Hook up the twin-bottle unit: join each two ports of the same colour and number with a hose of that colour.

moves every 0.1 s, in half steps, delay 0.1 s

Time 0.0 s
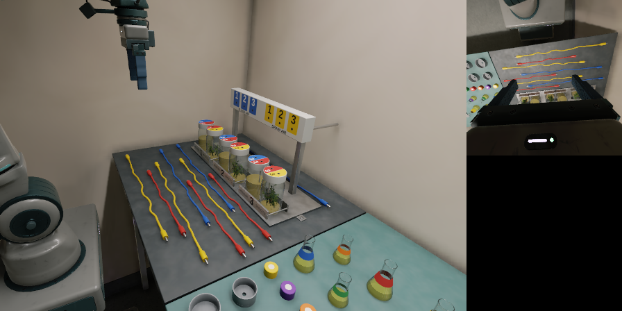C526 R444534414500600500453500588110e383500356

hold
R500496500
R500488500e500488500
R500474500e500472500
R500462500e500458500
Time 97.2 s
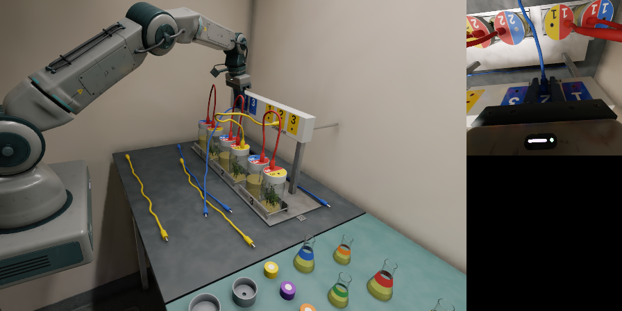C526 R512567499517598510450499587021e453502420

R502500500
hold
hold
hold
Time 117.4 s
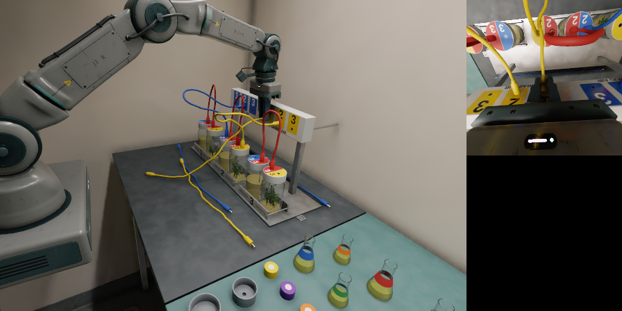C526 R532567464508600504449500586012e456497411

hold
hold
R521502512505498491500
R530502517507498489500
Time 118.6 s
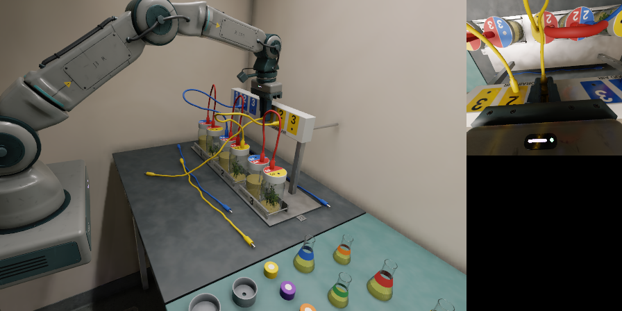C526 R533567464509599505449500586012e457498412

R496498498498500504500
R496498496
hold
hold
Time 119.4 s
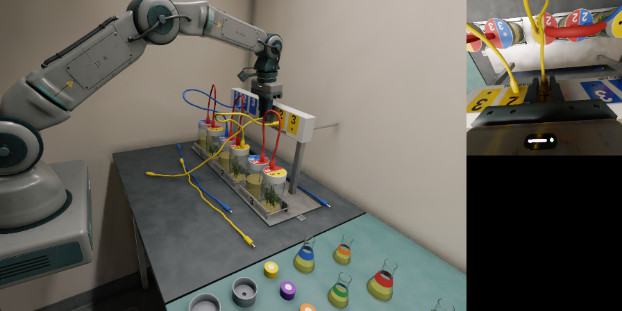C526 R533567464508600505449500586021e457498411

hold
hold
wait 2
R500480498
R498460496
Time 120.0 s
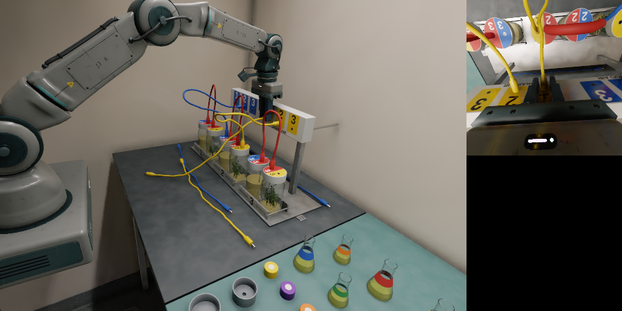C526 R533567464507600505449500586021e457498411

R488442481502502500500
R476436462502506502500
R459432441502510504500
R442434431505514506500
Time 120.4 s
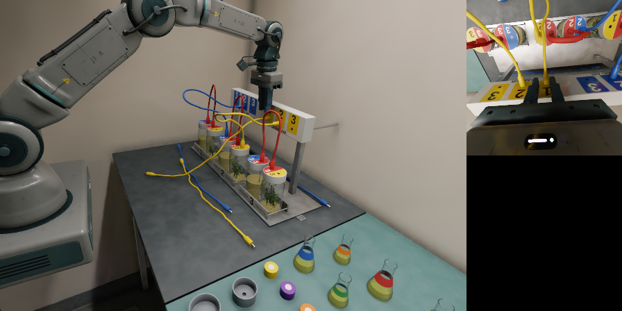C526 R530555459507600506451498587021e452488406

R419448431505518510500
R402464437505520514500
R389492452506524518500
R385516466504526520500
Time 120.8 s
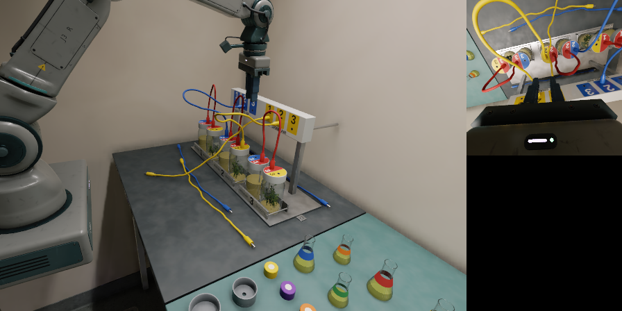C526 R513546446501600509463492593021e437473393

R384540484502526522500
R389554498502524524500
R394566508502522524500
R401572513500522524500
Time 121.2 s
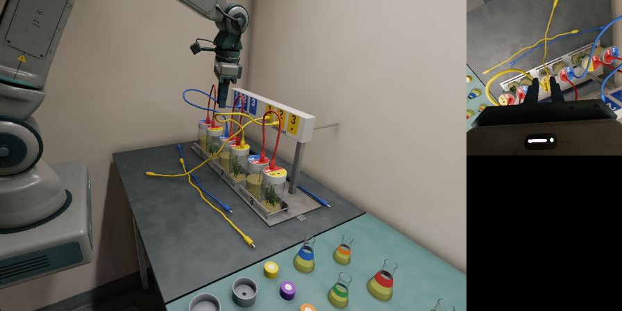C526 R492553443490599512480486597021e429468389

R403580519498520524500
R409584520498520524500
R413588520498518524500
R417590519498518524500
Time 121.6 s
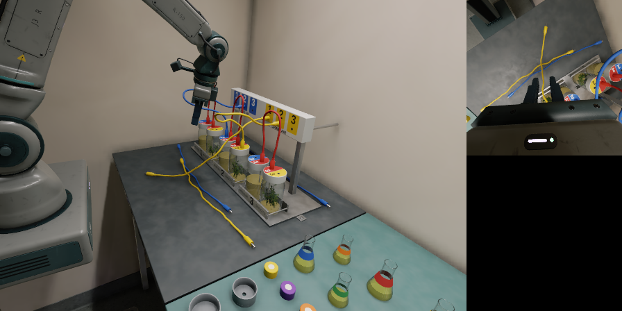C526 R472569446475596514497485599021e428468391

R420594521496518524500
R424596521496516522500
R427596517496514518500
R431592512495512516500
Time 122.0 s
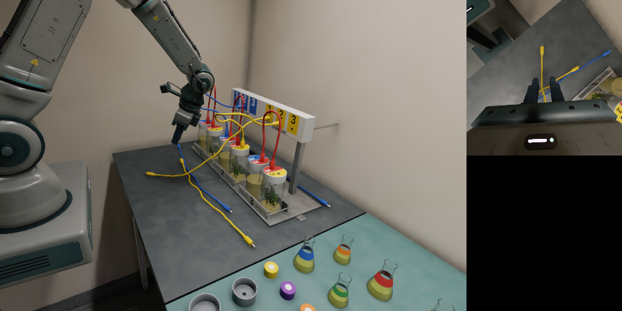C526 R456588450462591515511488599021e433473398

R441580509497510514500
R453568508499506510500
R466552505499504506500
R474538504
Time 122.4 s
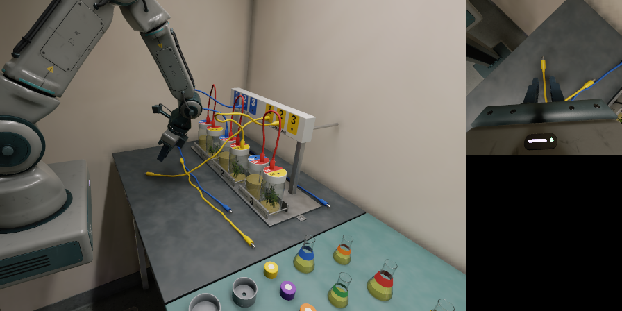C526 R443605452454587516519492598021e440480406

R486520501500502502500
hold
hold
hold
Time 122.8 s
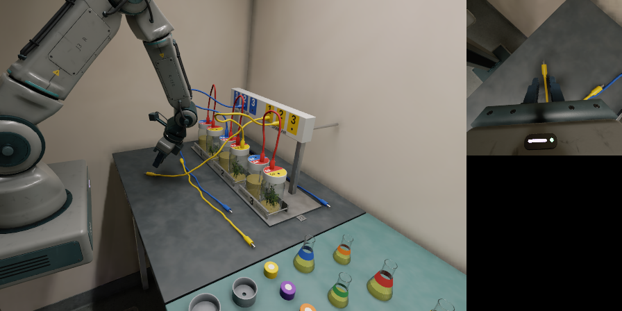C526 R440610453452586516521493598021e442483408

R490518505500500498505
R481536508
R473550510500498500500
R473552510
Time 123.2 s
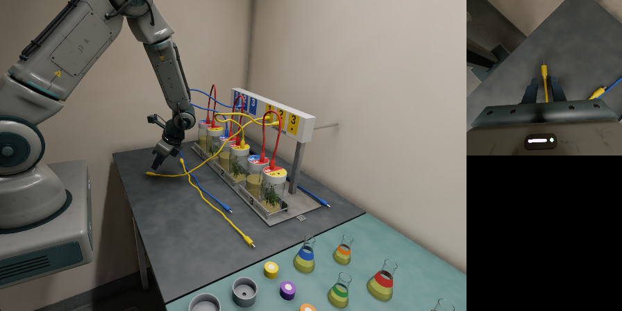C526 R437615454453587516521493598026e444487411

R477544508
R482532506
R490516503
hold
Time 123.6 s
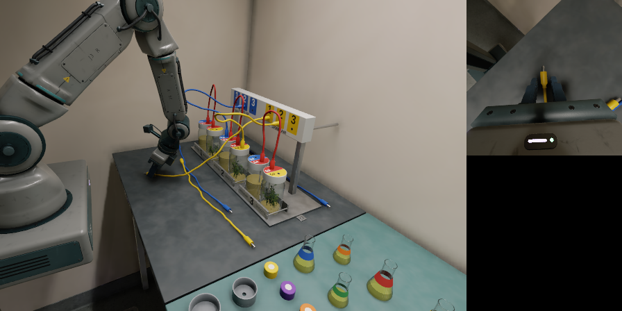C526 R433622455452586516520493598026e447491415

hold
R498502500500500500474
hold
hold
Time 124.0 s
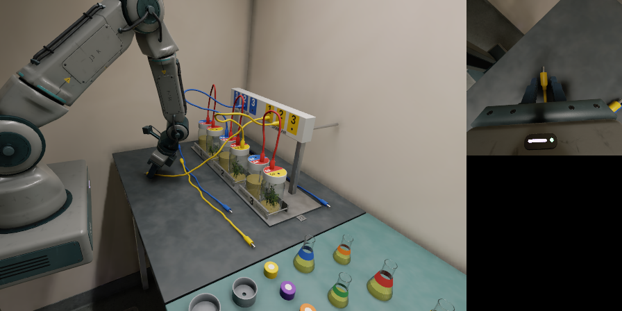C526 R433623455453587516520493598017e447491415

hold
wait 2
R500486500500500498500
R502472500499500494500
R508462503499498484500
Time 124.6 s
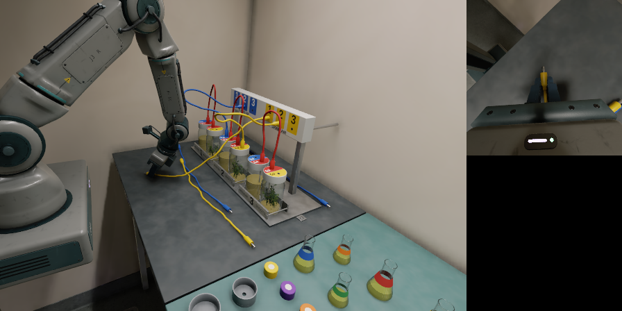C526 R433622456453587516520493598012e447491415

R515458507497496472500
R523454514494494460500
R530452515490492453500
R536452521487492447500
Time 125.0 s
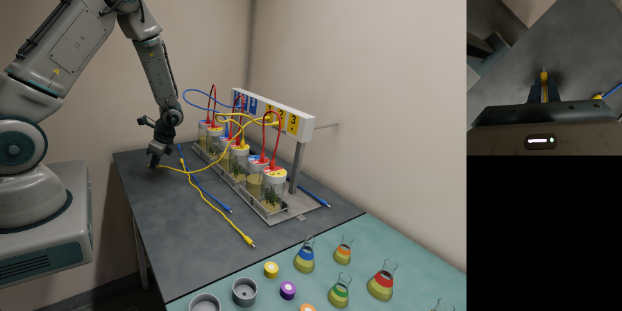C526 R436614457468594513516491598012e434481414

R538452523487492445500
R538452525487492443500
R538454525485492441500
R538456525483490441500
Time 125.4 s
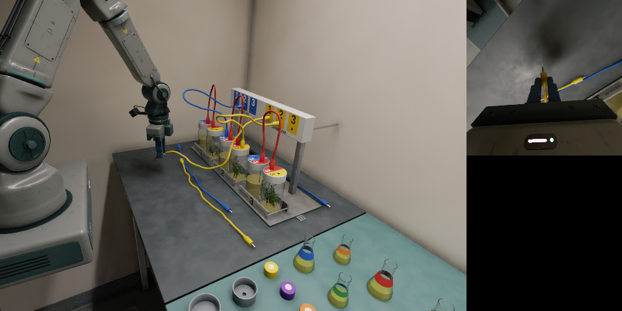C526 R443604461504600504508495600012e409475417

R539458527483490441500
R541458526483492441500
R541458528485492441500
R541458532484490439500
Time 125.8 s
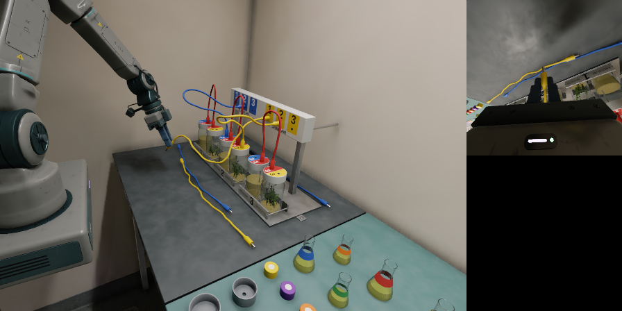C526 R451595467547588494502506600012e378483426

R545456536485490441500
R554454543489488443500
R565454548493488446500
R577456555502484458500
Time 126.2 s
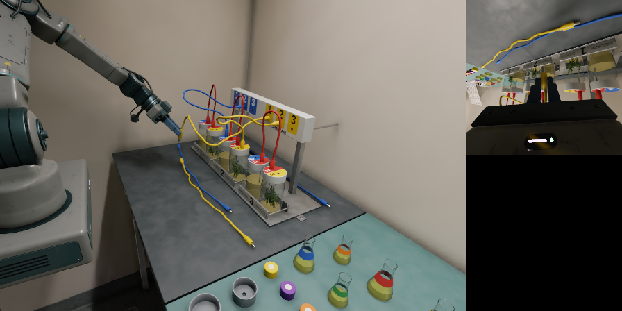C526 R460587474575566492499514599012e361497433

R588460560509482471500
R594466558513484485500
R589472552516486497500
R576480543516488505500
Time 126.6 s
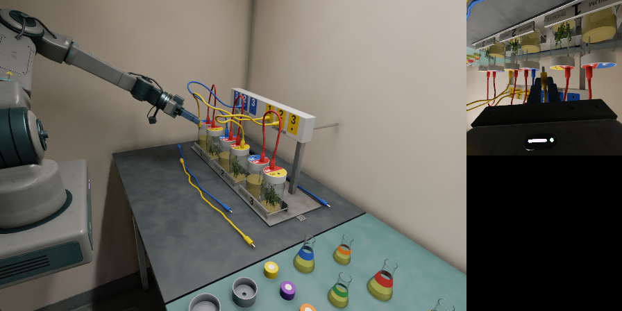C526 R476579486588548503491511599012e359511442

R563490532515490507500
R542504520509492505500
R523514512504494504500
R509512505
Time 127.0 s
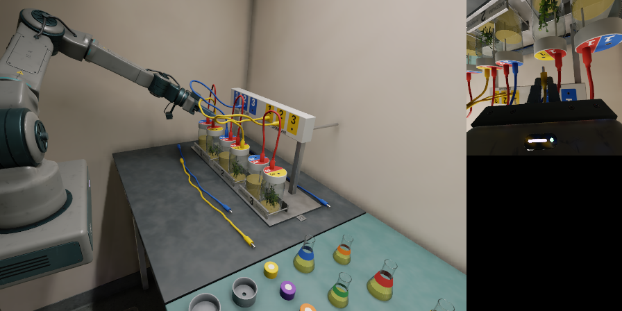C526 R489577493586549513484501599012e370509445

hold
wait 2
R500500498
hold
R500504498
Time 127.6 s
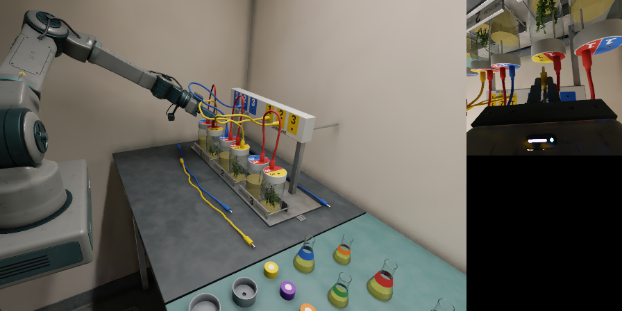C526 R490578494585550515483500599012e372510446

R500512496
R502518496498500498500
R502520498
R500518500
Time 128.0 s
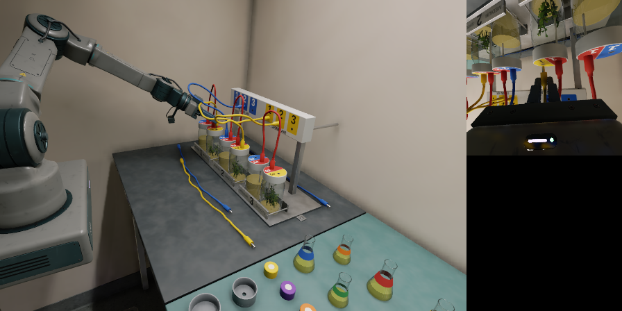C526 R490581493586549514483501599012e371513447

R500520500500500502500
R500520500500500504500
R502524500499500506500
R502522500
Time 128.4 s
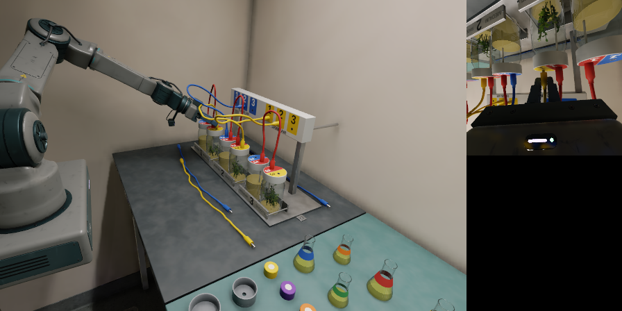C526 R490584493585550514483500599012e371514448

hold
hold
hold
R502530500497500508500
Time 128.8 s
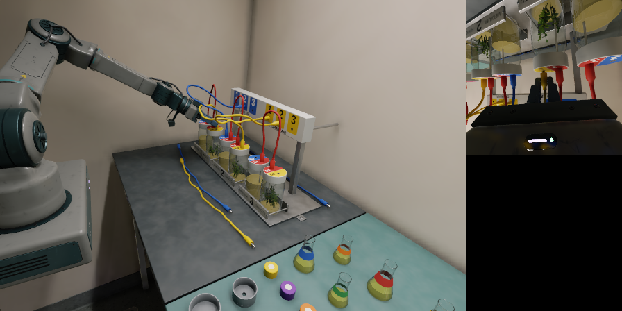C526 R490584493585550514483500599012e371515448

R504540500497500512500
R504542500497500512500
R504536500497500510500
hold
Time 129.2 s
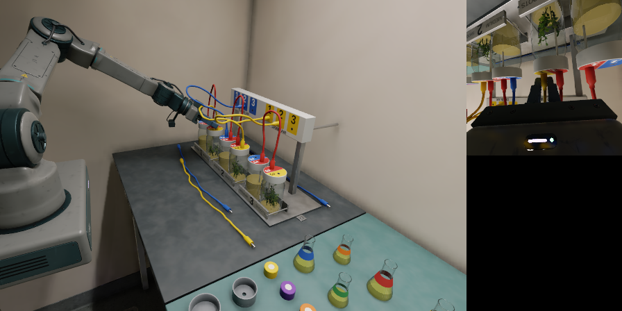C526 R490586493584552515483500599012e373514448

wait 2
R502522500496500502500
R500510500498500498500
R498500500500500496500
R498494500499502494500
